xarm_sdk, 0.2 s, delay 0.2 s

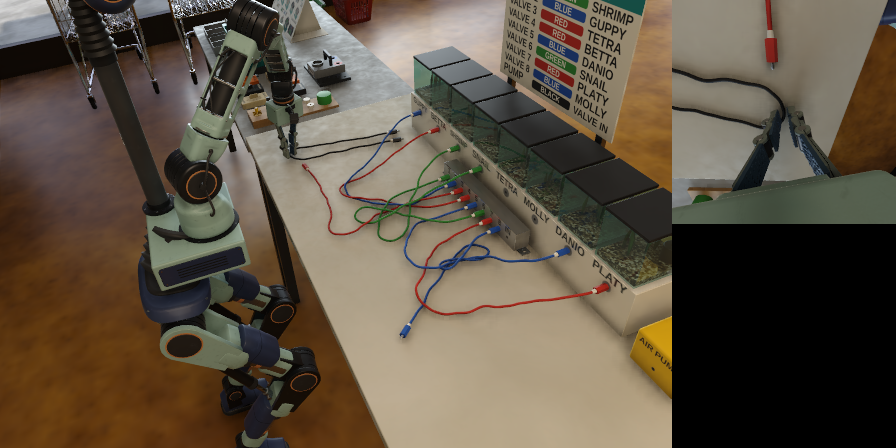R 323 364 24, -4 11 -99, -94 -35 0, 15. Base. Camera 72 -1128 929, 19 75 -63, 94 -32 -10
arm.set_servo_cartesian([322.8, 364.1, 24.0, -179.8, 6.5, -69.3])
arm.set_gripper_position(89)
base.move(0.0, 0.0, 0.0)

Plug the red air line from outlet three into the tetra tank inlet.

arm.set_servo_cartesian([321.8, 363.5, 23.0, -179.9, 6.3, -69.2])
arm.set_gripper_position(0)
base.move(0.0, -0.1, 0.0)
